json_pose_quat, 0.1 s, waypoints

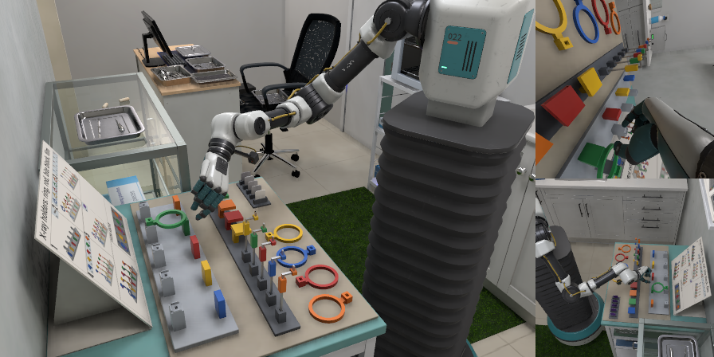R 533 -402 103, 57 -33 -75, 51 86 1, 16, tips 15 25 124, 15 69 125, 7 43 74, -10 40 66, -22 39 59. Base. Camera 1153 293 686, -69 -54 -48, -61 79 -1
{"arm": {"position": [0.533, -0.402, 0.103], "rotation": [0.344, 0.251, 0.900, -0.090], "gripper": 0.016, "thumb": [0.015, 0.025, 0.124], "index": [0.015, 0.069, 0.125], "middle": [0.007, 0.043, 0.074], "ring": [-0.010, 0.040, 0.066], "little": [-0.022, 0.039, 0.059]}, "base": [0.000, 0.000, 0.000]}

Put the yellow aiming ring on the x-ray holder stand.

{"arm": {"position": [0.468, -0.325, 0.091], "rotation": [0.344, 0.251, 0.900, -0.088], "index": [0.015, 0.068, 0.125], "little": [-0.021, 0.039, 0.059]}, "base": [0.000, 0.000, 0.001]}
